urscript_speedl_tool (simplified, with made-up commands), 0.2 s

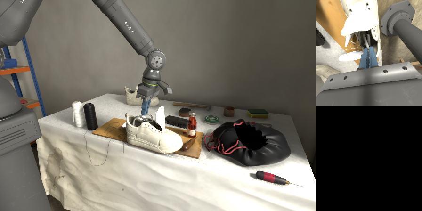R -69 279 714, -25 96 11, -43 -1 -90, 5. Camera 1036, -1 34 94, 100 4 0

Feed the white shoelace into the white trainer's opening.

speedl(in_tool([-0.015, 0.001, 0.111, -0.03, 0.74, 0.02]), a=5)
rq_move(255)
